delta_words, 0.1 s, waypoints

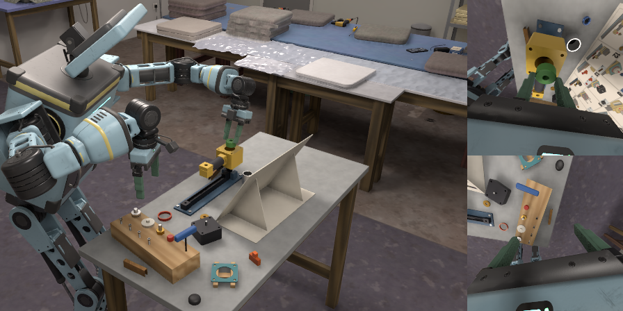R -225 726 1152, 0 100 0, -19 0 -98, 110. L 6 855 1690, -21 94 -26, 79 0 -62, 39. Base. Camera 1042, 1 48 88, 100 -2 0

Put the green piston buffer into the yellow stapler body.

R right 0 tipaway 0 L down 8 cw 1 close 9 B500500500
